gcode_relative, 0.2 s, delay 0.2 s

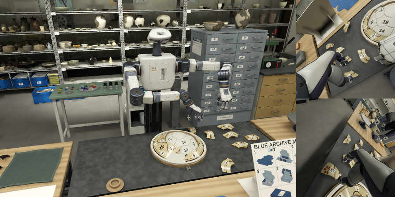R 420 199 104, 6 -6 -100, 9 99 -6, 55, tips 15 12 124, 24 81 125, 7 82 125, -10 40 66, -22 39 60. L 451 369 213, -34 0 -94, -94 0 34, 42, tips 16 -18 124, 24 -75 125, 7 -75 126, -10 -40 66, -21 -39 60. Base. Camera 1643 -368 849, -90 17 -40, 19 98 -2

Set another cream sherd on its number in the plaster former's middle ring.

T1 G91 G1 X0.0 Y0.0 Z0.0 A0.0 B0.0 C0.0 S54.6
T2 G91 G1 X0.0 Y0.0 Z0.0 A0.0 B0.0 C0.0 S42.0
M100 (base) 0.0 -0.3 0.0
